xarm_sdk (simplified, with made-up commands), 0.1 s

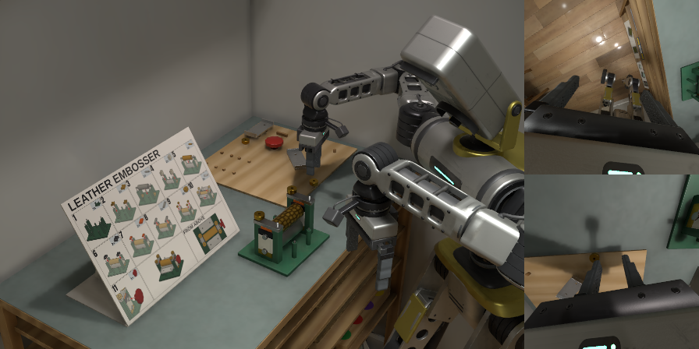R 213 -451 98, 0 0 -100, 68 74 0, 37. L 369 165 263, 0 0 -100, 0 -100 0, 110. Base. Camera 862 1045 1045, -27 -81 -51, -95 32 -1
right.set_servo_cartesian([213.0, -451.2, 98.1, -179.9, -0.2, 137.4])
right.set_gripper_position(286)
left.set_servo_cartesian([368.9, 164.6, 263.5, 180.0, 0.0, 0.1])
left.set_gripper_position(850)
base.move(0.0, 0.0, 0.0)

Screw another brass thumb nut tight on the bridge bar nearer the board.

right.set_servo_cartesian([201.4, -473.9, 99.6, -179.9, -0.2, 141.2])
left.set_servo_cartesian([368.6, 164.4, 263.5, 180.0, 0.0, 0.1])
base.move(-0.1, 0.0, 0.0)
